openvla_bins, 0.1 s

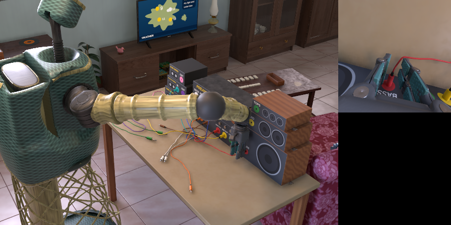R 347 205 2163, -2 86 51, -55 -43 71, 30. Base. Camera 1350, 1 -86 -52

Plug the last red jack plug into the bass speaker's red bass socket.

128 128 128 128 128 129 114 128 128 128
